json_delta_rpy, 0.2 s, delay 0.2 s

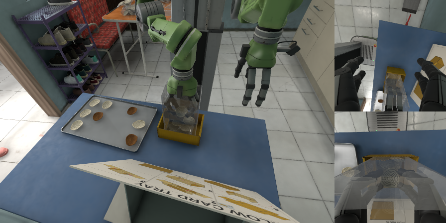R 403 30 117, 0 0 -100, -1 100 0, 31, tips 18 -23 146, 18 24 146, -18 24 147, -18 -24 147. L 356 227 216, 0 0 -100, 99 15 0, 120, tips 19 68 146, 18 -68 147, -18 -68 147, -18 68 146. Base. Camera 814 107 555, -65 -21 -73, -26 97 -5

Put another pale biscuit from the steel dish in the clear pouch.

{"right": {"grip": 0.40, "thumb": {"thumb_x": 0.0, "thumb_y": -6.8, "thumb_z": 0.1}, "index": {"index_x": 0.0, "index_y": 7.5, "index_z": 0.1}, "middle": {"middle_x": 0.0, "middle_y": 6.7, "middle_z": 0.4}, "ring": {"ring_x": 0.0, "ring_y": -6.9, "ring_z": 0.3}}}
